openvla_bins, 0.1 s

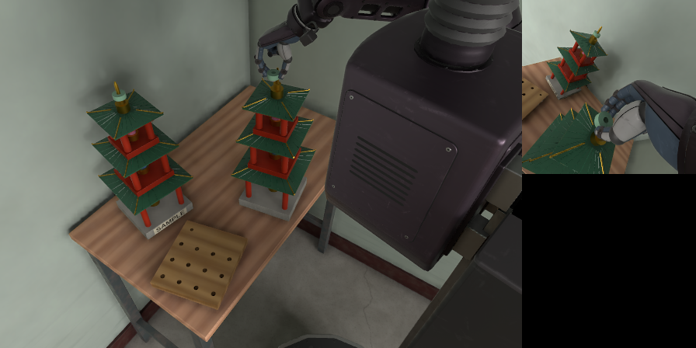R 25 -216 841, 0 68 74, -91 -30 27, 21, tips 13 21 104, 20 55 105, 5 55 106, -8 36 47, -18 35 43. Base. Camera 1703, 0 -68 -74

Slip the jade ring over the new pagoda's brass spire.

130 122 131 128 129 128 19 128 128 128 128 128 128 128 128 128 128 128 128 128 128 128 128 128 128
